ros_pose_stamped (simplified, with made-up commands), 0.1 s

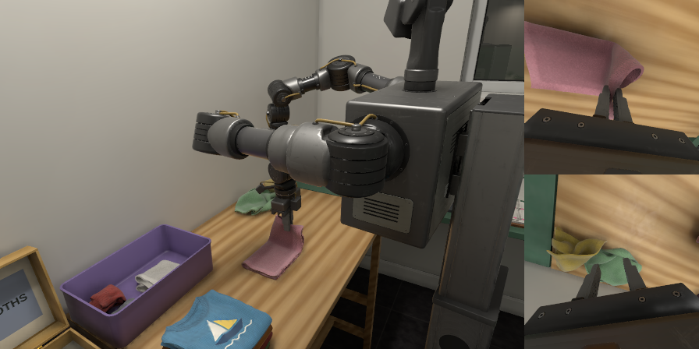R 615 -259 186, 0 0 -100, -65 76 0, 41. L 407 -19 85, 1 -11 -99, 9 -99 11, 9. Base. Camera -161 784 662, 59 -71 -37, -78 -63 -4
right_pose: {position: {x: 0.6155, y: -0.2589, z: 0.1863}, orientation: {x: 0.344, y: -0.939, z: 0.000, w: 0.000}}
right_gripper: {position: 0.0409}
left_pose: {position: {x: 0.4073, y: -0.0190, z: 0.0849}, orientation: {x: 0.998, y: 0.045, z: 0.003, w: 0.054}}
left_gripper: {position: 0.0085}
base: {forward: 0.0000, left: 0.0000, turn_left: 0.000}

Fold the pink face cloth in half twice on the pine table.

right_pose: {position: {x: 0.6150, y: -0.2592, z: 0.1859}, orientation: {x: 0.344, y: -0.939, z: -0.001, w: 0.000}}
left_pose: {position: {x: 0.4048, y: 0.0032, z: 0.1008}, orientation: {x: 0.995, y: 0.045, z: 0.005, w: 0.094}}
left_gripper: {position: 0.0078}
